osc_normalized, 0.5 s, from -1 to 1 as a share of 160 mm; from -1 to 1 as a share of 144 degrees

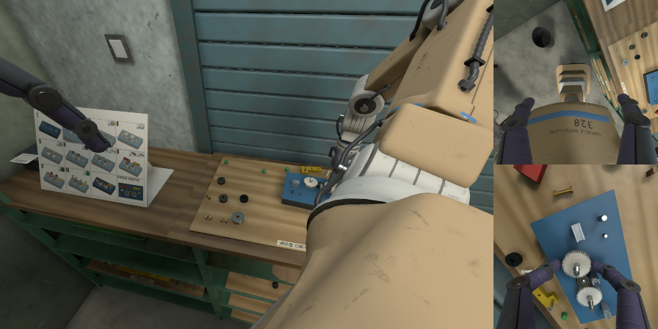R 109 -613 64, 0 0 -100, 6 100 0, 47, tips 0 -32 146, 0 32 146. L 280 -46 437, 0 0 -100, 0 -100 0, 126, tips 0 75 146, 0 -74 147. Base. Head -54 40. Camera 67 -73 543, 44 -62 -65, -81 -58 0

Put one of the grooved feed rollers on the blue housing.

[-0.017, 0.009, 0.196, 0.000, 0.000, 0.000, 0.25, 0.000, 0.000, 0.000, 0.000, 0.008, 0.000, 0.000, 0.000, 0.000, 0.000, 0.000, 0.000, -1.00, 0.000, 0.000, 0.000, 0.000, 0.000, 0.000, 0.000, 0.000, 0.000, 0.000, 0.000]
